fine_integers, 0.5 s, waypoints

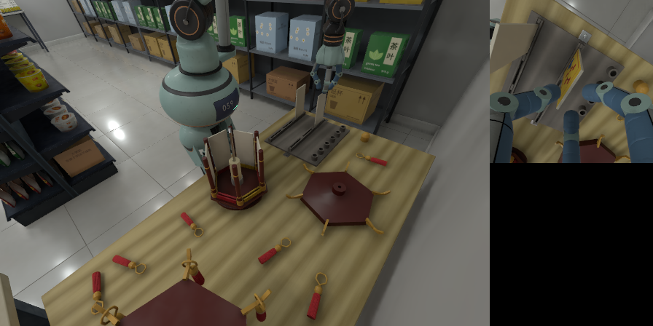R 403 204 170, 0 1 -100, 99 -13 0, 27, tips 0 -22 146, 19 11 147, -19 11 147. Base. Camera 649 -595 562, -47 55 -69, 81 58 -8
40283,20450,17035,-23524,-20730,-43,2737,0,-2151,14623,1864,1109,14681,-1892,1093,14657,0,0,0

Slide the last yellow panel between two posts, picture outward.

40582,20299,13085,-23533,-20721,-46,2781,0,-2160,14623,1869,1120,14677,-1951,1111,14660,23,4,0
